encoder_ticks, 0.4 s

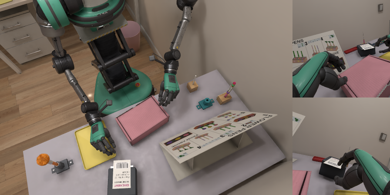R joints 15 15 -6 89 -25 -17 62, 657 -264 90, 75 15 -65, 65 -36 67, 31, tips 15 23 124, 23 69 125, 6 69 125, -10 40 66, -22 39 59. L joints 72 48 -86 99 24 -17 79, 590 38 135, 23 -54 -81, -88 23 -41, 19, tips 15 -30 124, 24 -64 125, 6 -64 126, -10 -41 66, -22 -39 60. Torso joints 252. Camera 924 -205 950, -42 21 -88, 51 86 -4
2219,2215,1983,3062,1762,1858,2758,31,15,23,124,23,69,125,6,69,125,-10,40,66,-22,39,59,2862,2589,1067,3170,2317,1851,2946,19,15,-30,124,24,-64,125,6,-64,126,-10,-41,66,-22,-39,60,252

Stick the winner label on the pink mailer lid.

2282,2117,2055,2932,1639,1965,2735,26,15,27,124,23,67,124,6,68,125,-10,41,66,-21,40,59,3056,2574,855,3075,2542,1979,2862,20,15,-29,125,24,-64,125,6,-64,126,-10,-41,66,-21,-39,60,252
